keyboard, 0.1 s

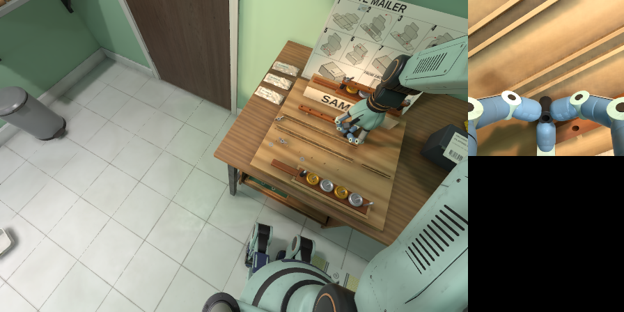R 394 572 343, 0 100 -1, -2 1 100, 11, tips 0 -14 133, 11 6 133, -12 7 133. Base. Camera 615, 0 91 41, 100 0 0

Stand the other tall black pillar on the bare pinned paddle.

> r7 s4 x11
